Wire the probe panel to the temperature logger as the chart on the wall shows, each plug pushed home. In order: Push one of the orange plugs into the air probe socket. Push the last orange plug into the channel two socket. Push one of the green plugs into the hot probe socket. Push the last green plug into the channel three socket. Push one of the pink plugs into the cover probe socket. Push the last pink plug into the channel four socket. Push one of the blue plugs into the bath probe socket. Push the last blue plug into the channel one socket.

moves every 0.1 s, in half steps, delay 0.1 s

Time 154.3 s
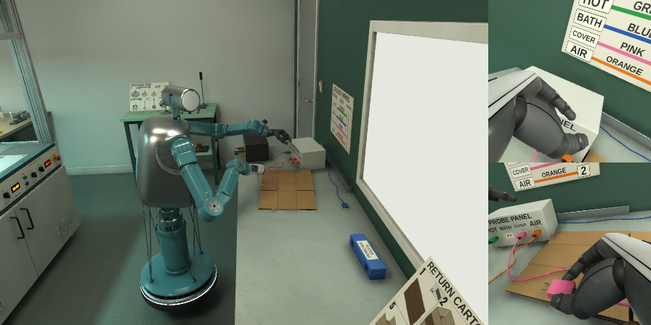C523 R501696681510561579599500488010t516529624i516563626m507545562e441694585 L550671726561554442431500427013t515473624i515434625m506457574e446665777

B486565461
B486566460
B486568459
B485569458
B485570458
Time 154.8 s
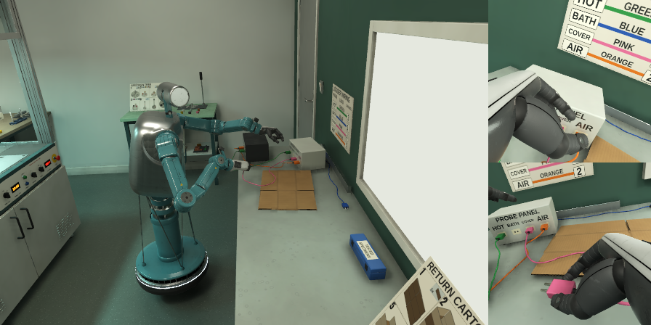C523 R485696693521561577597500474010t516529624i516563626m507545562e408694610 L540671731553554434422500438013t515473624i515434625m506457574e444665799

B485571458
B485572457
B485572457
B485572457
B485571457
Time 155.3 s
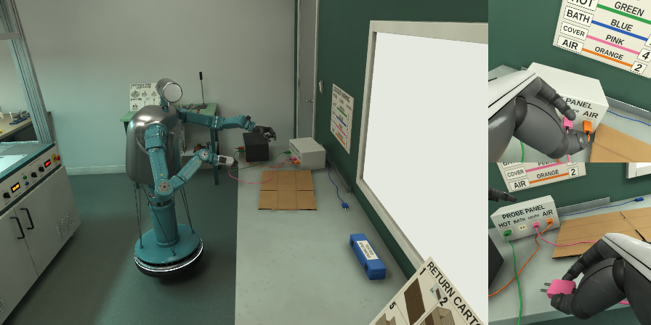C523 R468696712533561572591500458010t516529624i516563626m507545562e379694642 L529671740541553426412500452013t515473624i515434625m506457574e445665823

B485570457
B486569458
B486568459
B486567460
B486565461
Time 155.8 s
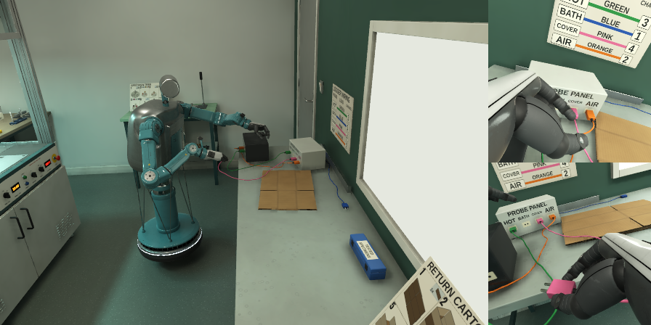C523 R455696732544561566583500444010t516529624i516563626m507545562e356694678 L519671750528554420406500467013t515473624i515434625m506457574e451665845

B486562463
B487560464
B488558465
B488555467
B488551469
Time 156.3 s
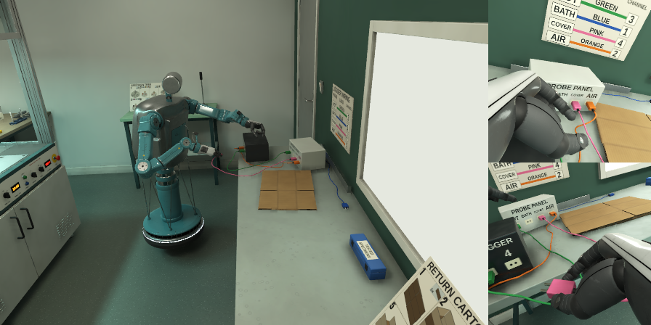C523 R447696751553561559574500433010t516529624i516563626m507545562e341694711 L513671760517553417402500480013t515473624i515434625m506457574e458665863

B489548471
B490544473
B491541476
B492537478
B492533480
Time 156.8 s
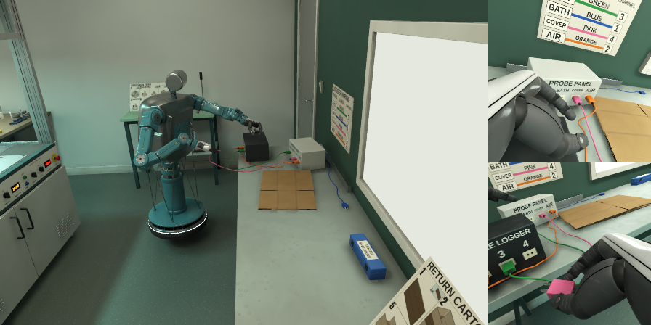C523 R442696766559561553567500426010t516529624i516563626m507545562e333694736 L509671768508553416400500491013t515473624i515434625m506457574e465665876

B493529482
B494524485
B495520488
B496516491
Rt502518495i502483494 B498511493
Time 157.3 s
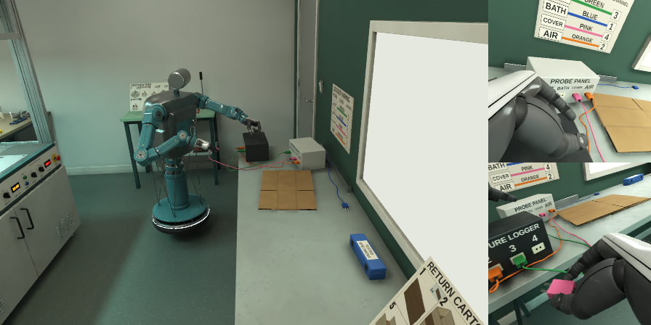C523 R440696774562561549562500422010t516529624i516563626m507545562e330694750 L507671772503553416400500497013t515473624i515434625m506457574e469665882

B499507496
hold
hold
hold
hold
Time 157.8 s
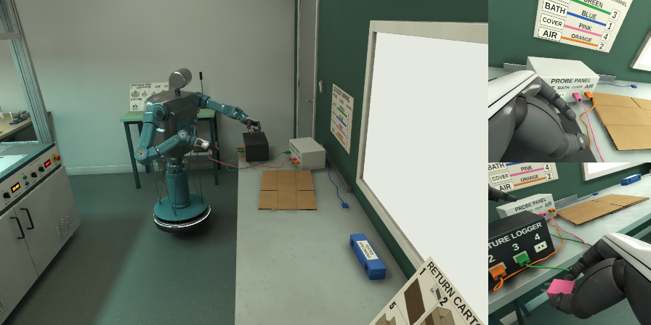C523 R440696775563561549561500421010t516529625i515563626m507545562e329694751 L507671773502553416400500498013t515473624i515434625m506457574e470665883

hold
hold
hold
R512502496500508500500 L501510502
R526502493500516500500 L500520504
R541504492499524498500 L502530508
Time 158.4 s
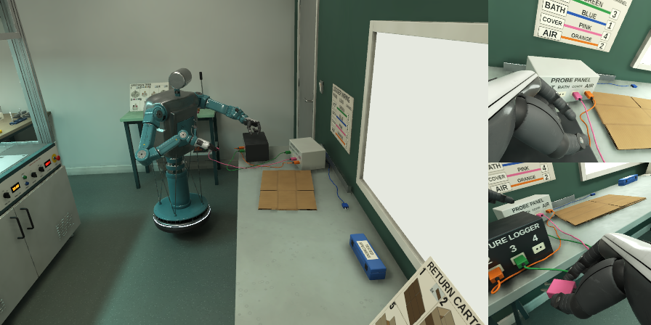C523 R443696775565561545557500418010t516529625i515563626m507545562e333697754 L507673773502553416400500498013t515473624i515434625m506457574e469666883

R550506487499530498500 L502532508
R556508486499534498500t501519494i503481494 L501528506
R560508484499536498500t502523492i504478492 L500522504498498501500
R562508485498538496500t502526491i505474490 L501514502
R563510487496538497500t502529489i505471488e580516552 L500504500500500500500
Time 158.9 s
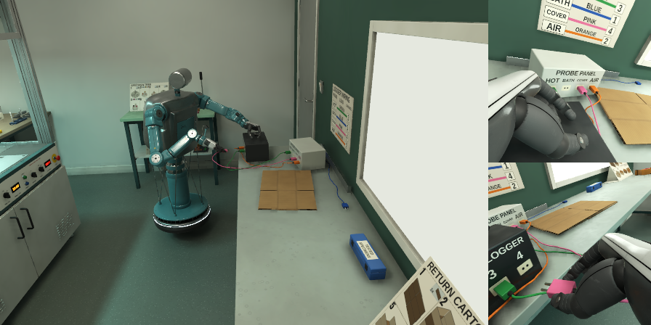C523 R458698770577559523529499404009t516530624i516563626m507545562e352707767 L507680775503553415400499497013t515473624i515434625m506457574e468670885

R570516490497534499500t503532487i506468486e579506546
R573520493499528498500t504535485i506465483e576500545
R563522498499518498500e556496533
R544520502500510500500t504535484i507466483e538490512
R523512501e518492500
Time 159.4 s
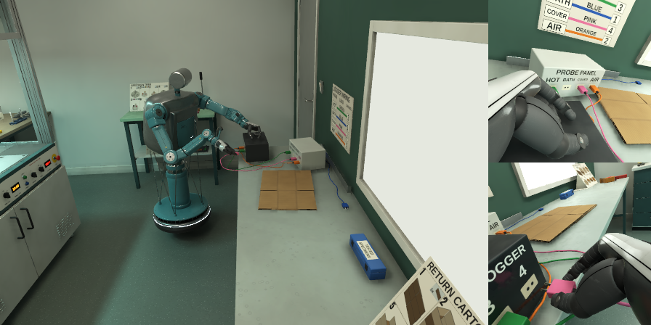C523 R475703768581559505508498400009t517530624i515563626m507545563e369707776 L507680775502553415400500497013t515473624i515434625m506457574e468670885

Rt503532486i506468485
Rt501524491i504475490m500500499
Rt500516495i503482494
hold
hold
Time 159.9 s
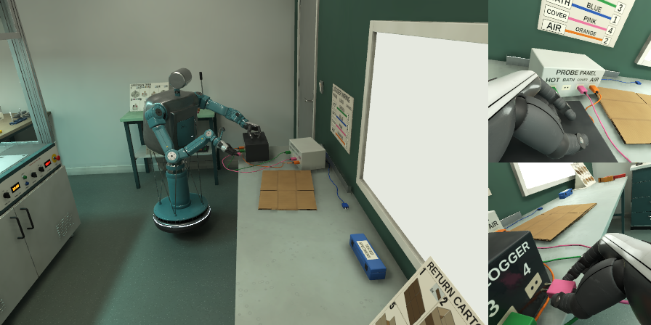C523 R476703768581559505508498400010t516529625i515563626m507545562e370706776 L507680775502553415400500497013t515473624i515434625m506457574e468670885

R499500498i503483494m500500501
R498502496 L499498498
hold
hold
hold
R511498503500502500500e512494498 L500510500
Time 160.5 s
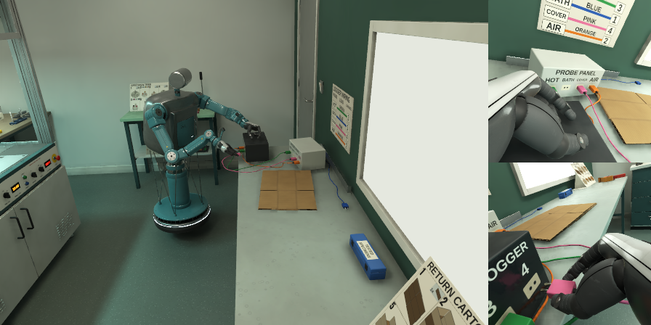C523 R476704767581559505508498400010t516529624i515563626m507545562e370706776 L507680775502553415400500497013t515473624i515434625m506457574e468670885

R520498503502504499500e523488497 L500520500
R520498503e521488493 L502524499
R514498501e514488488 L502522499
R509500500e510488488 L500520500
R509500500e507490487 L500524500
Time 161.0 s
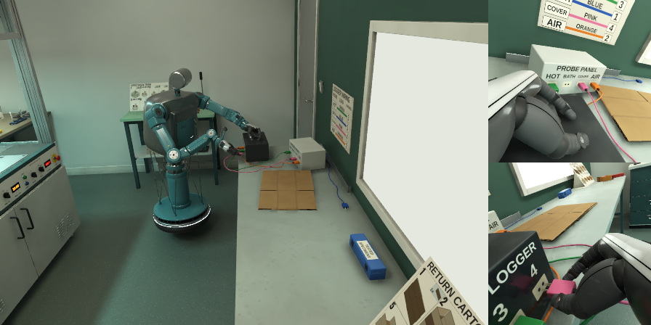C523 R480703768581559504506498400010t516529624i515563626m507545562e374703774 L507683775503553415400500497013t516473624i515434625m506457574e468672885

R509502500e509490486
R508502498e507490487
Lt498497500i499501500
L499522498t498493499i500505499m500500498
Lt498490498i500508498m500500497
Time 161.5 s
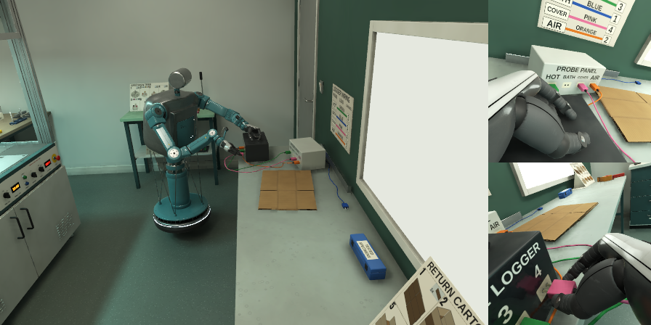C523 R481703768581559504506498400010t516529624i515563626m507545562e375701772 L507684775503552415400501497012t518472624i516434625m506457574e467673885

Lt498492498m500500497
R504502498 Lt498498499i500505499m500500497
R506502499 Lt498502500i499503500m500500497
R511504499t502519494i503481494 Lt498504501i499501500m500500497
R513504500t503523492i504478492 Lt498505501
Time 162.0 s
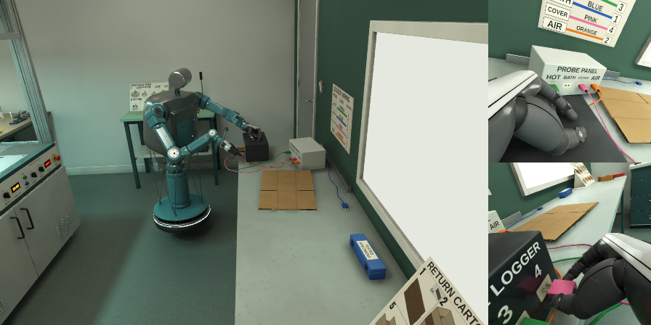C523 R481703768581559504506498400010t515529624i515563626m507545563e376701772 L507684775504552415400501497004t517465623i517436625m507456569e467673885

R516502500t504526491i505474490 Li499500500
R518500500t504529489i505471488 Lt498505501m500500501
R521500500t504531487i504468485 Lm500500503
R523502501t505534485i504465483
R521504500t507534485 Li499501500m500500503
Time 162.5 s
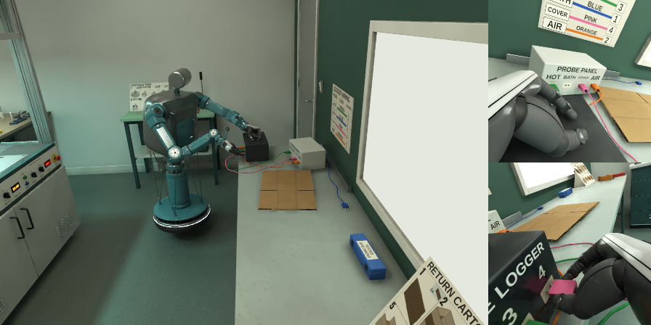C523 R483703768581559504505499400009t513531624i515564626m507545563e377701773 L507684775504552415400501497008t518468623i517434625m507457570e467673885

Rt506533486 Lt498503501
R516504500
R509504500 Lm500500501
R503504501 Li499501500
R502504499
R502504499 Lt497502500
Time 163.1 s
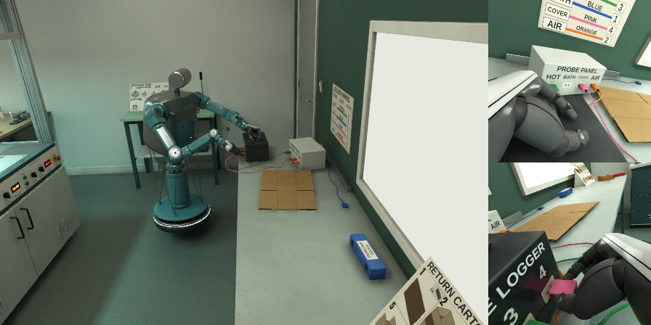C523 R483703768581559504506499400009t514531624i516564626m507545563e377701773 L507684775503552415400501497009t518470624i517435625m507457572e467673886

R504504500
R507502501
R510502502
R512502501
Lm500500501
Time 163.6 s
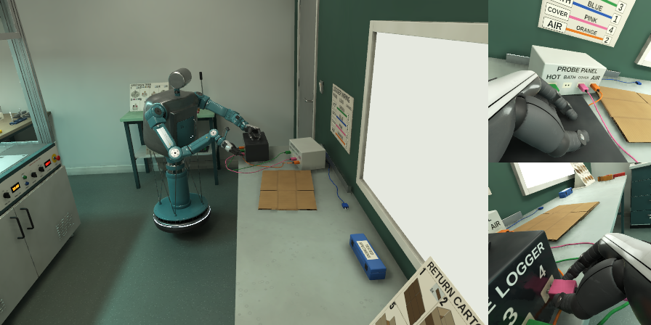C523 R483703768581559504506499400009t514531624i516564626m507545563e377701773 L507684775503552415400501497009t518470624i517435625m507457572e467673885

hold
hold
R516504500
R523504501
R524504503
R526504502
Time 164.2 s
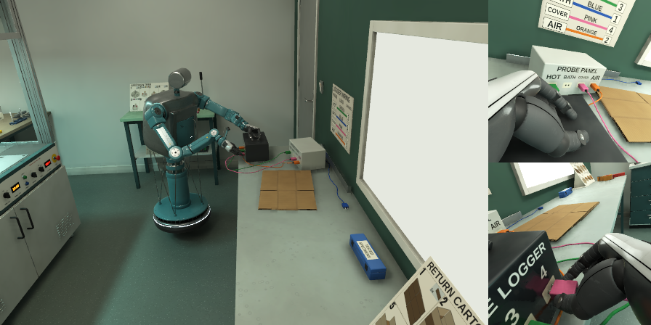C523 R484703768581559503505499400008t513531624i515564626m507545563e378701773 L507684775504552415400501497010t518470624i517433626m507457573e467673885

hold
R519506501 Lm500500499
R508506502 Lt498501500i499503499
R496504502e494500492 Lt498500500i499504499m500500498
R496504502 Lt498499500
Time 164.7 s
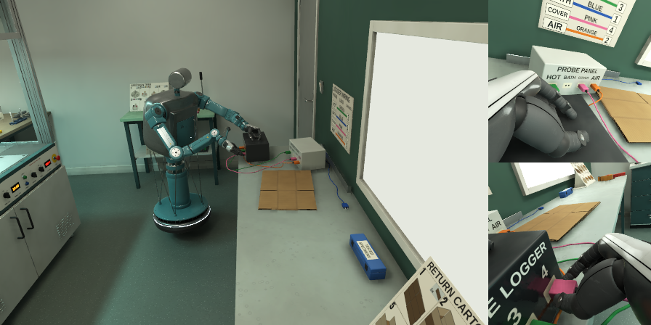C523 R484704768581559504506499400009t515531624i516564626m507545563e378701773 L507684775503552415400501497011t518471624i517433625m507457572e467673886

R496504502 Lt498496499i499506499m500500497
Lt498494498i500508498m500500497
R503502501 Lt498495499m500500497
R504502500t502533485 Li499506499m500500497
R505502502t502531487i505467485 Lt498500500i499505499m500500497
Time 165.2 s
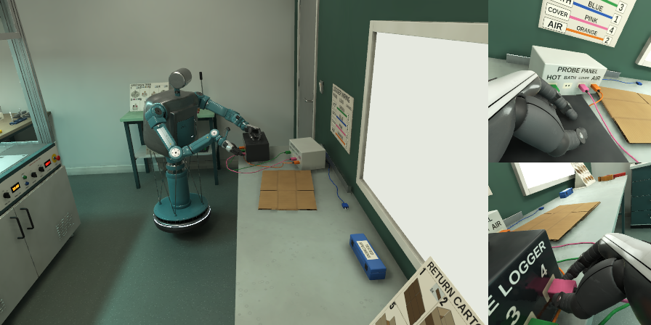C523 R484704768581559504506498400009t515531624i516564626m507545563e378701772 L508684775504552415400501497005t518466623i517435625m507457568e467673885

Rt502532486i505466484
Rt503533485i506464482 Lt498502500i499503499m500499499
Lt498503501i499502500m500499501
Lt498504501i499501500m500500502
Lm500500503
L496526497t498504501i499501500m500501503
L496530497t498504501m500500503
R504504500 L498532496
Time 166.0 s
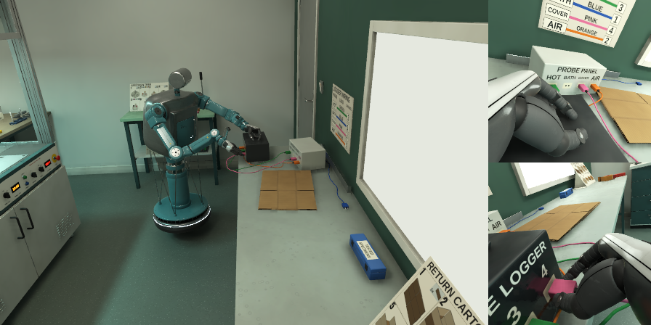C523 R484704768581559503505498400008t515531624i516564626m507545563e378700773 L507684775504552414400502497007t518468623i517435625m507457570e467673886

Lt497504501i498500500m500500502
R512502501t502533485
R520502499 Lm500500502
R521504500
R519504501
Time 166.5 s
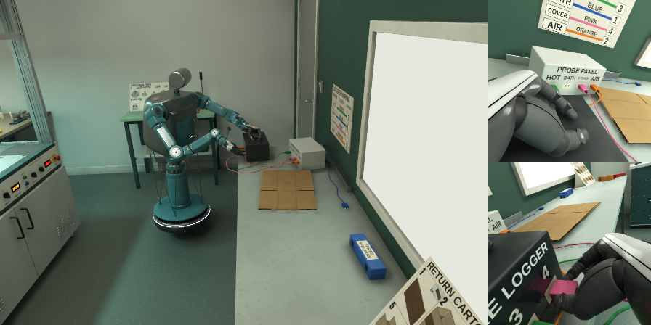C523 R485703768581559503505499400008t512531624i515564626m507545563e379700773 L507684775504551414400502497008t518468624i517434625m507456572e467673886

hold
R514506501t507533486i507465483
R504506500
R496506500
R496504500
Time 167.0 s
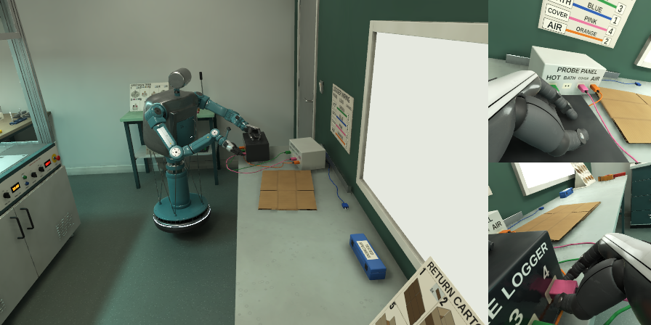C523 R485703768581559504506499400009t514531624i515564626m507545563e378700773 L507684775504551414400502497009t518469624i517435625m507456573e467673886

R497504499
hold
R502504499
R504504500t503533486
R506504499
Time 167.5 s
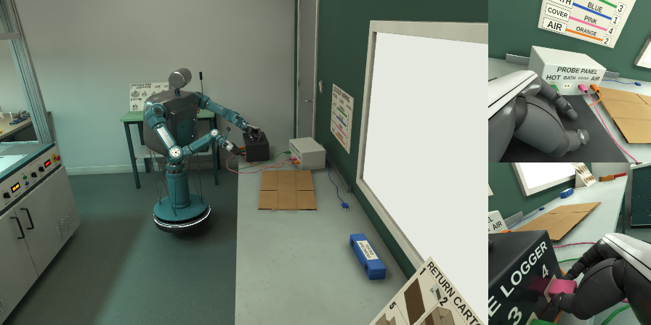C523 R485704768581559504506498400009t515531624i515564626m507545563e378701773 L507684775504551414400502497009t518469624i517435625m507456573e467673886

Rt501527489i505470487
hold
Rt502530488i506467485
Rt502533485i505464482
Rt501526490i503472488 L496528497i499500500
R501502497t501509498i502490498 L496508497t497505501i499498500m500500501
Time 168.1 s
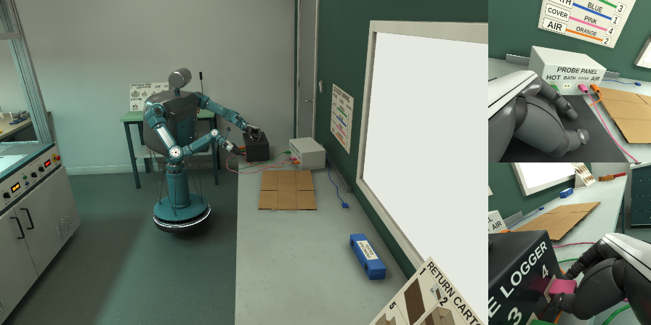C523 R485704768581559504506498400009t514531624i515564626m507545563e378700773 L507684775504551414400502497009t518469624i517435625m507456573e467673886

R496502497t500499500i501501500 L500488504t497508501i498496500e508484502
Rt500499500i500501500 L507466530504498503500t497509501i498494500e519478526
R497498499t500499500i501502500 L515450562e525478555
R490488498t500499500i501502500 L522466588501496502500e524488578
R483476498t500495500i500505500m500499502 L526488600503496501500e517496591
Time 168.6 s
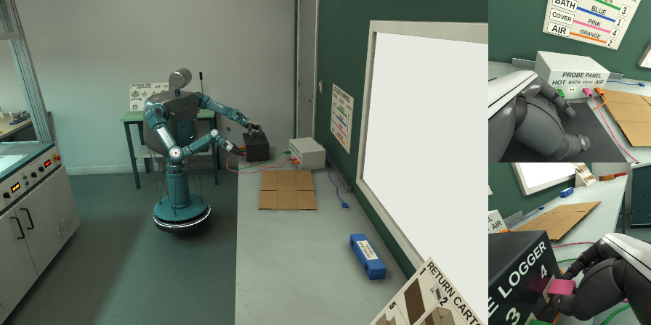C523 R484703768581559504506499400013t515528624i517567626m507545563e377701772 L509677784504553415400500495021t515478625i515428625m507456574e472669896

R472464494500498500500t500492499i499507499m500499506 L527500606503496501500e509500597
R464454492500496500500t500494500i498505499m500498507 L528500608e504496600
R452452482500492500500m499499507 L525500607501496502500e499492600
R443454474500488500500m499500506 L527500606503496501500e493488597
R438460465501484502500 L527500606503496501500e487484595
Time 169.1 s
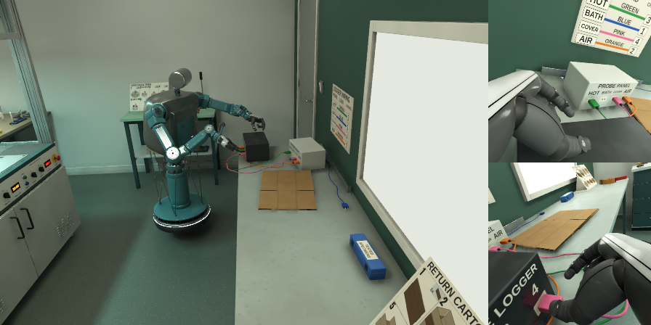C523 R472691764581558508511499401022t515521624i516573625m506543571e370700764 L517676815508555417400500491021t515478625i515428625m507456574e472668922

R435464460501484502500 L525500607e480480594
R436466457502482499500m500500501 L527500606500496500500e476474592
R435468455502482499500m500500501e420472443 L527498606502496499500
R435468455500482500500e416464445 L527500606503496501500
R436466457500482500500e413458451 L527500606503496501500
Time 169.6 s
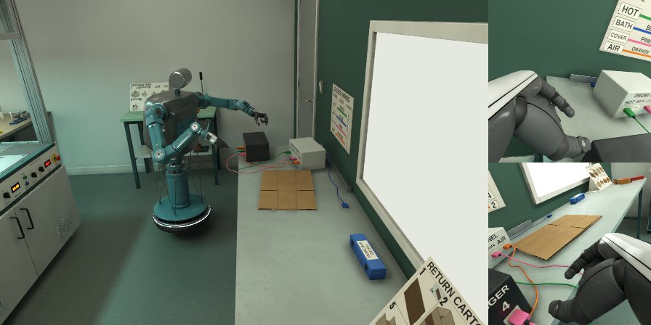C523 R457682754579558520526499403022t515521624i516573625m506543574e351693750 L524675841511556418401500487021t515478625i515428625m507456574e465660947

R434468458502482499500e408454456 L525500607
R436468457502482499500 L527500606503496501500
R444472462502482499500 L526500600
R451474467500486500500 L524498592500496500500
R462480475500490500500 L519500574500496500500
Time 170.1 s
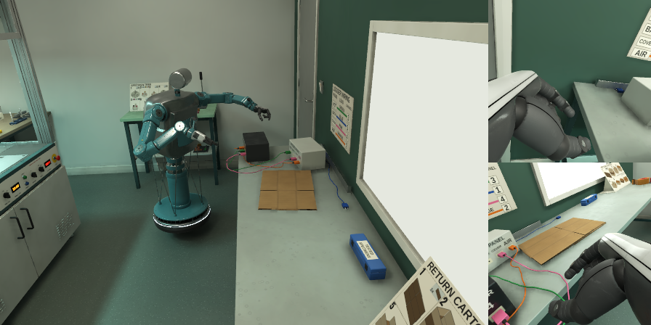C523 R440674744575557534541500409022t515521624i516573625m506543574e328680741 L531675869513557419401500484021t515478625i515428625m507456574e454650963

R474486482500492500500 L513500554
R487494489 L508502528
L503502510
hold
hold
